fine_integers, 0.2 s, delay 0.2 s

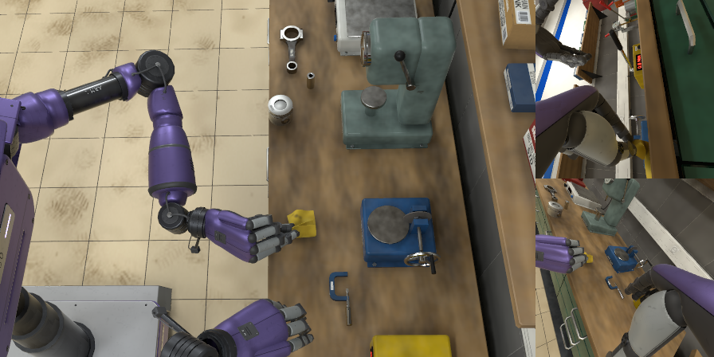R 763 -169 242, 1 0 -100, 82 58 0, 168, tips 26 -19 216, 37 183 218, 7 183 219, -22 184 213, -49 181 180. L 844 184 63, 91 33 -24, -41 80 -44, 0, tips 26 -66 219, 29 -92 220, 11 -79 110, -18 -75 98, -39 -74 89. Camera 849 -521 1728, -4 47 -88, 100 1 -4
76329,-16854,24218,14454,27836,22,16800,2621,-1855,21618,3687,18252,21825,696,18325,21924,-2192,18398,21275,-4910,18086,17995,84432,18407,6279,-7259,16635,-890,0,2637,-6648,21858,2868,-9232,22019,1121,-7869,10964,-1783,-7547,9823,-3872,-7361,8940

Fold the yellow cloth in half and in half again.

76332,-16865,24194,14456,27832,12,16800,2613,-1849,21619,3689,18233,21832,691,18310,21930,-2195,18379,21282,-4910,18071,18004,84108,19586,6076,-10082,15774,-2392,0,2727,-7958,21473,3062,-8068,21633,1122,-7872,10956,-1812,-7530,9818,-3784,-7355,8951
